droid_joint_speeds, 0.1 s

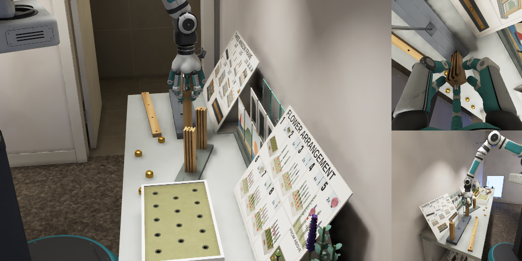R joints 9 54 101 0 25 108, 572 -77 160, 0 0 -100, -45 -89 0, 48, tips 0 -32 147, 30 -9 146, 19 26 147, -19 26 147, -30 -10 146. Torso joints 882. Base. Camera -77 -1439 784, 40 80 -45, 89 -45 -2

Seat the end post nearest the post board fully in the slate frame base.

[0.00, 0.00, 0.00, 0.00, 0.00, 0.00, 0.72, 0.000, 0.032, 0.003, -0.020, 0.006, 0.005, -0.014, -0.018, 0.006, 0.017, -0.026, 0.009, 0.027, 0.010, 0.002, 0.000, 0.000, 0.000, 0.00]
